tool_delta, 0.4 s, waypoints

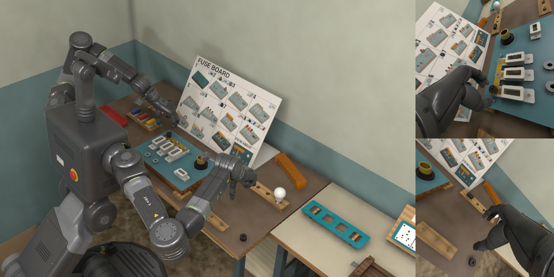R 121 1117 1134, 0 100 0, 60 0 80, 70, tips 15 5 126, 24 89 125, 6 90 125, -10 40 66, -21 39 60. L -168 1166 1572, 0 100 0, -98 0 19, 32, tips 15 -23 124, 24 -70 125, 7 -70 125, -10 -40 66, -21 -39 59. Base. Camera 1272, 1 62 79, 100 -1 0

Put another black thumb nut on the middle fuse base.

R455456543500500438476t500509498i500487500m500482500r500500499l500500500 L464579472500501472501t500500500i500500500m500500500r500500500l500500499 B500500500
